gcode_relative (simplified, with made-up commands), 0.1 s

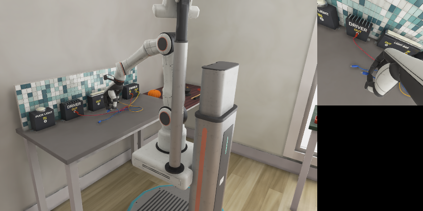R 540 -7 68, -23 22 -95, 95 -18 -27, 0, tips 24 53 155, 26 77 157, 9 63 89, -14 61 79, -31 59 72. Base. Camera -514 909 615, 55 -76 -35, -80 -60 2

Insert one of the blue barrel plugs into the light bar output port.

G91 G1 X4.2 Y-5.5 Z1.2 A-0.5 B-0.4 C-3.8 S0.0
